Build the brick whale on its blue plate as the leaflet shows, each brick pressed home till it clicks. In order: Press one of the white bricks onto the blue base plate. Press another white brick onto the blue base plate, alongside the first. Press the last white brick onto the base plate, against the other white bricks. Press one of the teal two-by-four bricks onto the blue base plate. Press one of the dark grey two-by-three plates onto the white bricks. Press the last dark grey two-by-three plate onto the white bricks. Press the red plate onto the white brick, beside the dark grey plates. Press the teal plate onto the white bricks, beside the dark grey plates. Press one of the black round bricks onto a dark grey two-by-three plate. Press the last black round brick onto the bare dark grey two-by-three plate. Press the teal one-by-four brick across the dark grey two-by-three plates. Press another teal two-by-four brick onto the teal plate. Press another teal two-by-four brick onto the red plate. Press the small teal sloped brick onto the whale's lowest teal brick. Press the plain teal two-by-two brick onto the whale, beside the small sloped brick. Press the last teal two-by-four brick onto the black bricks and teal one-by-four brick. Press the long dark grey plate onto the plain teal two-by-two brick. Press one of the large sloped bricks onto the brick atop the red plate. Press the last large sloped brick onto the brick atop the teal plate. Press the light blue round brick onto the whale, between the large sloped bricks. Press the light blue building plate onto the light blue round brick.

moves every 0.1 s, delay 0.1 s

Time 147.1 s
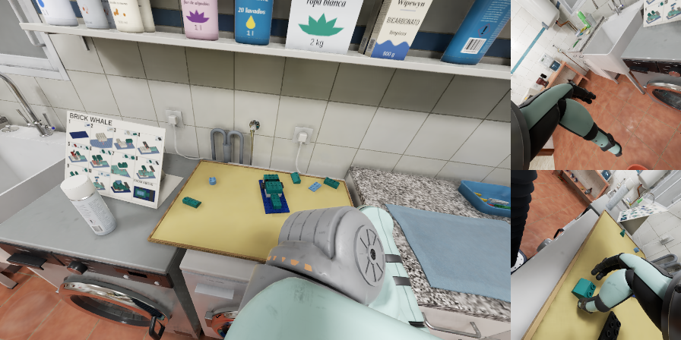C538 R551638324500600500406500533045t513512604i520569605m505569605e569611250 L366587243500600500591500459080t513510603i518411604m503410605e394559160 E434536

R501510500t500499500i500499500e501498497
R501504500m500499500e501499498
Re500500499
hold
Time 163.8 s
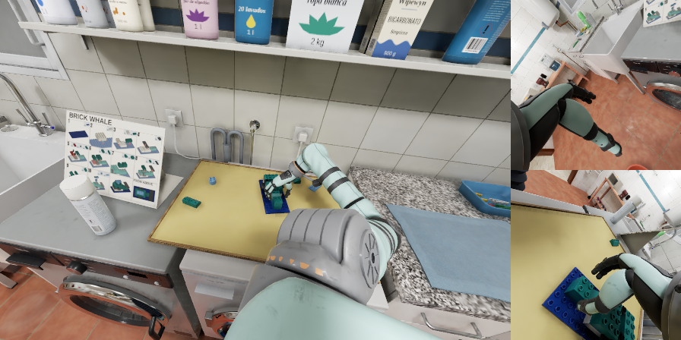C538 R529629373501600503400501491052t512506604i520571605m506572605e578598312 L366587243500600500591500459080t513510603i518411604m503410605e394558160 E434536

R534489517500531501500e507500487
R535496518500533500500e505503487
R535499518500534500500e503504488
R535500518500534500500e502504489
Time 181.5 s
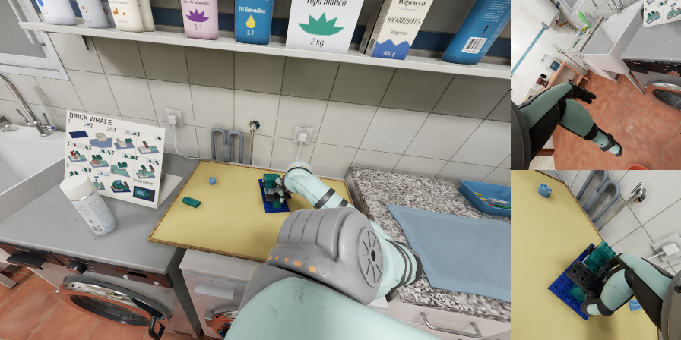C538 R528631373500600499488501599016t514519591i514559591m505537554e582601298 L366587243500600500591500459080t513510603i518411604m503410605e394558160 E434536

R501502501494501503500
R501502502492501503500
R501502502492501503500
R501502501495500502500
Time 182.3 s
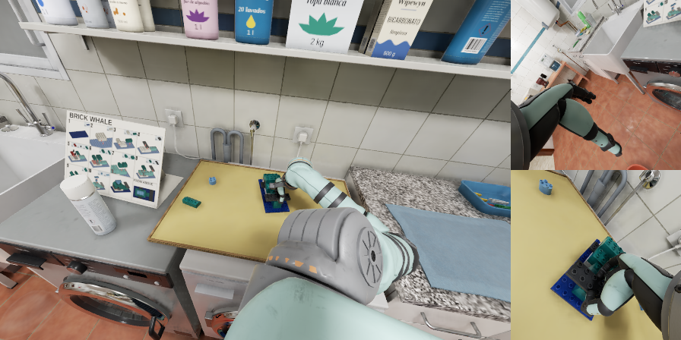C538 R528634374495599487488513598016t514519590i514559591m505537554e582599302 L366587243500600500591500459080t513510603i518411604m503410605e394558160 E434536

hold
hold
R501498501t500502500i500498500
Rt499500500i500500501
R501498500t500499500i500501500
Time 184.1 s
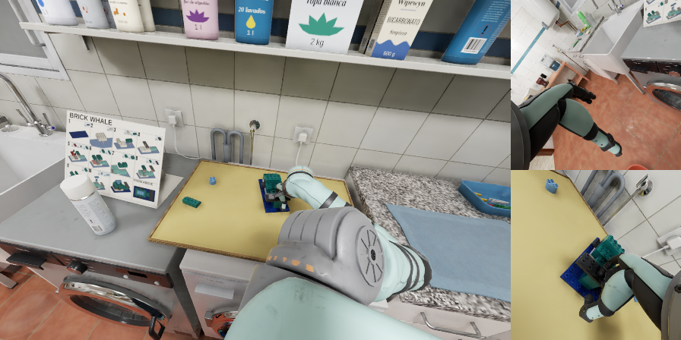C538 R529634367500600494489506599025t513513591i514565589m505536562e584600295 L366587243500600500591500459080t513510603i518411604m503410605e394558160 E434536

R500510498i499501504
Ri499501505
Ri499500506
hold
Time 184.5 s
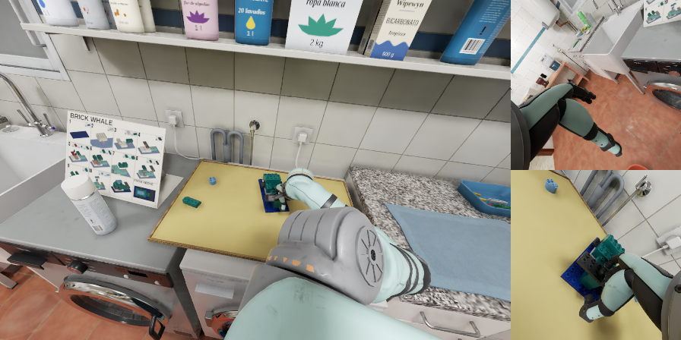C538 R529634368500600496489504599025t513513591i514566588m505536562e584601295 L366587243500600500591500459080t513510603i518411604m503410605e394559161 E434536

Ri499501507
R501510499i499501507
R501511498
R501512498497500499500i499502508
hold
R502512498
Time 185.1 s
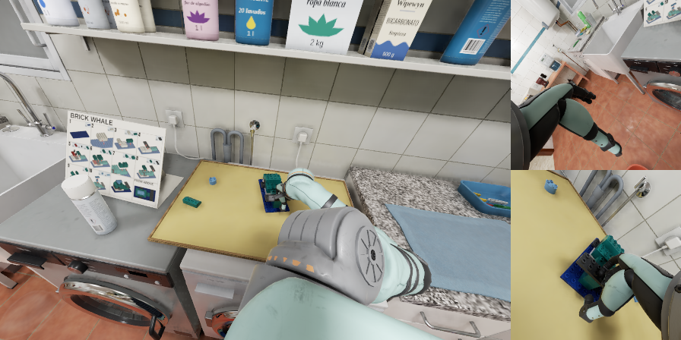C538 R529634368500600497489503599025t513513591i514565589m505536562e584601295 L366587243500600500591500459080t513510603i518411604m503410605e394559161 E434536

hold
Ri499502507
hold
R502512499
R501508499i499502507
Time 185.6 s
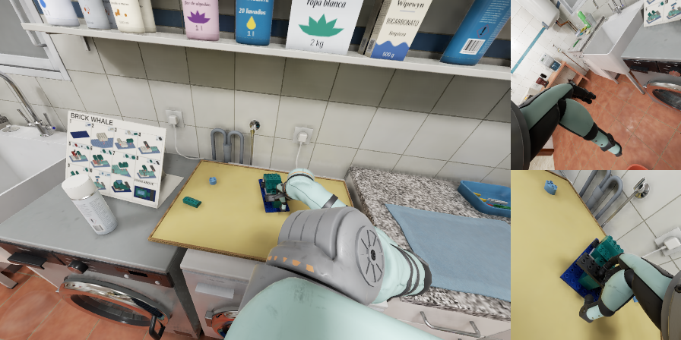C538 R529633368500600497489503599025t513513591i513566591m505536562e584601294 L366587243500600500591500459080t513510603i518411604m503410605e394559161 E434536

R501502500
R501491500e502494508
R502482501e504490510
R501484500i500500499
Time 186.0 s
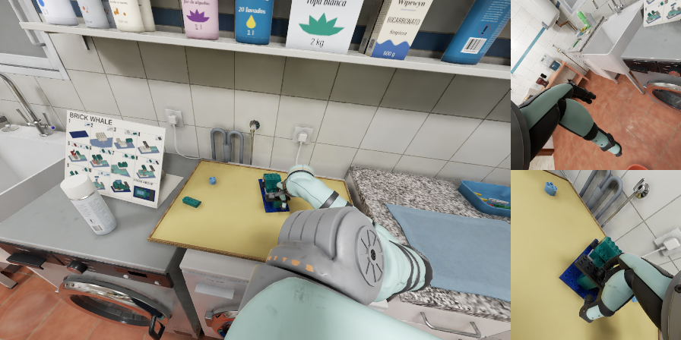C538 R529630367500600495489505599026t513513591i512568597m505536562e584600295 L366587243500600500591500459080t513510603i518411604m503410605e394558160 E434536

R500492499i501498495
Ri501498495
hold
R501498499
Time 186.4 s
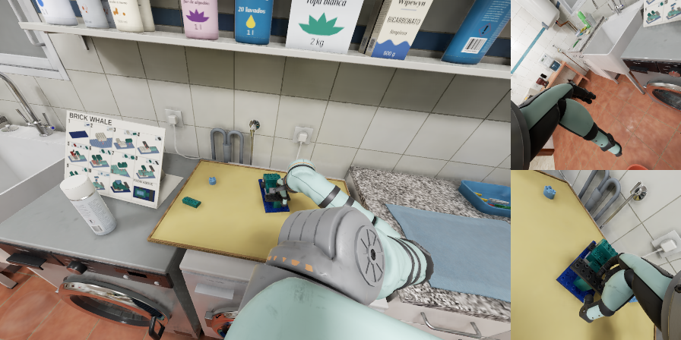C538 R529628367500600494489506599025t513513591i513565592m505536562e585598297 L366587243500600500591500459080t513510603i518411604m503410605e394558160 E434536

Ri500500499
Ri500501501m500500501
Rt501496506i500506508m499501510
Rt503488512i502515513m499509527
Rt500481512i505520510m499533539
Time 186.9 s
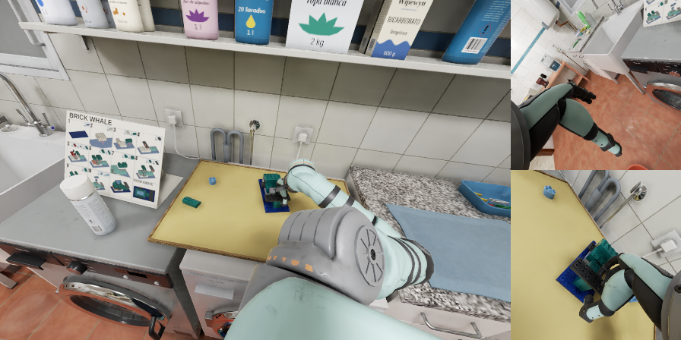C538 R529628367500600494489506599027t513512592i513567594m505536565e585597297 L366587243500600500591500459080t513510603i518411604m503410605e394558160 E434536

Rt499482507i506515505m501550532
Ri505506501m501539516
Ri503503500m501523502
Rt500497500m501511500
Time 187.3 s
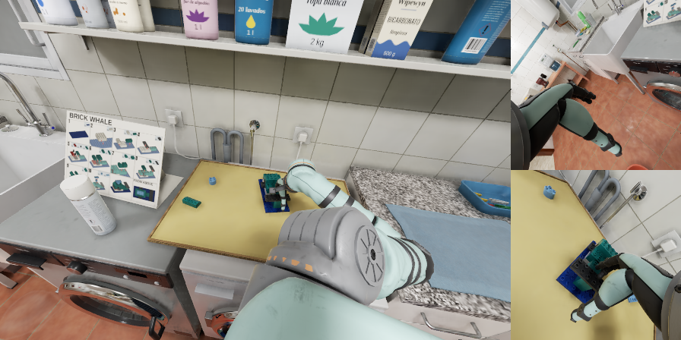C538 R529627367500600494489506599079t513492604i519588605m505579606e585597297 L366587243500600500591500459080t513510603i518411604m503410605e394558160 E434536

Rt500498499
R497497499500498500500t499500500i500499500m500502500
R488493499500495500500t500501500
R475491500501491500500
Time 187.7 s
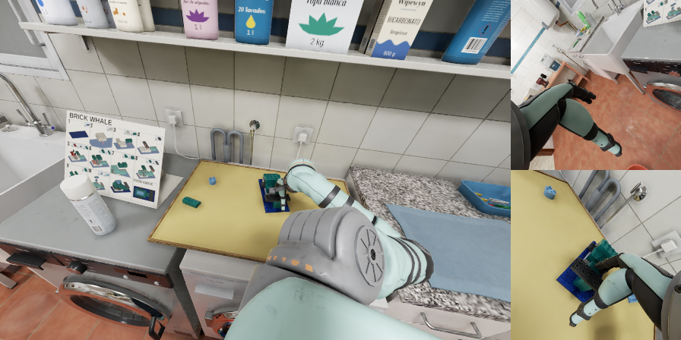C538 R528627367500600494488506599081t513489603i520588605m506589605e585597298 L366587243500600500591500459080t513510603i518411604m503410605e394558160 E434536

R458494502501485500500
R446497503501480501500
R442499503501478501500e474507537
R441499503502478501500e469508536
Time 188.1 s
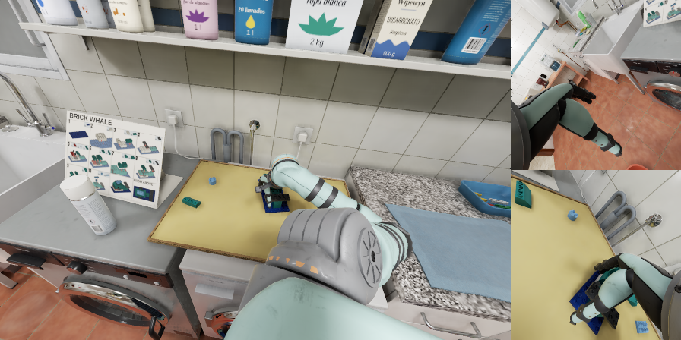C538 R511625368502600495467505594081t513491603i520585606m505588605e580597310 L366587243500600500591500459080t513510603i518411604m503410605e394558160 E434536

R441500503502478501500e467507535
R442502502501478502500e464506532
R442506502501478502500e461508528
R442508502501478502500e458508525
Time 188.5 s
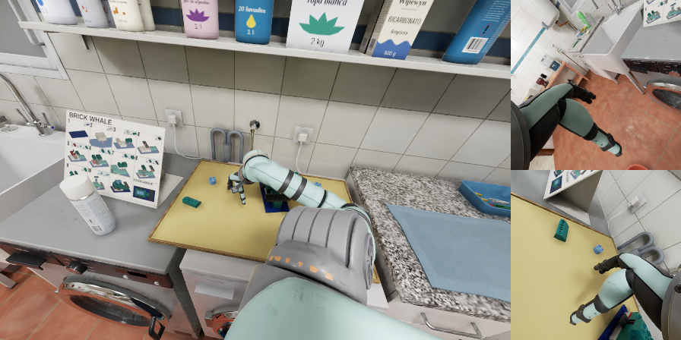C538 R486627370503600497438504579081t513491603i520585606m505588605e566600325 L366587243500600500591500459080t513510603i518411604m503410605e394558160 E434536

R442509502501478502500e456508522
R443509502501479502500e455508518
R448509502501481502500e456508514
R456509501501483502500e461507509
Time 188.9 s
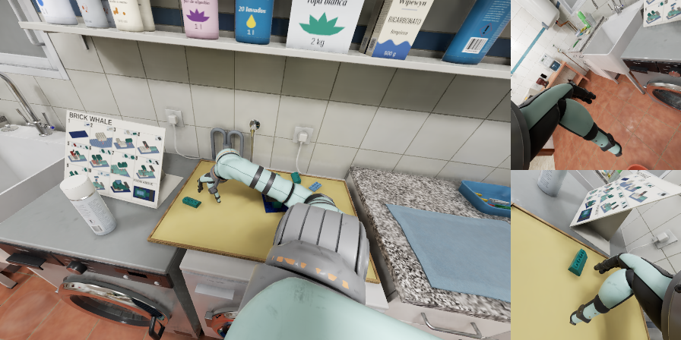C538 R460631371502600499416502555081t513491603i520585606m505588605e547603335 L366587243500600500591500459080t513510603i518411604m503410605e394558160 E434536

R469508500501488502500
R481505499500493502500
R492502499500497501500
hold
